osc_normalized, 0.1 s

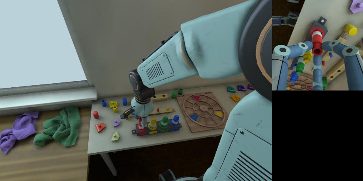R 308 4 130, 2 -1 -100, 94 -33 2, 21, tips 0 -20 146, 16 9 146, -16 9 146. Base. Camera 45 173 661, 59 -32 -74, -47 -88 0

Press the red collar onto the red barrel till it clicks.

[0.049, 0.020, 0.058, 0.000, 0.000, 0.000, 0.47, 0.000, 0.000, 0.000, 0.000, 0.000, 0.000, 0.000, 0.000, 0.000, 0.000, 0.000, 0.000]
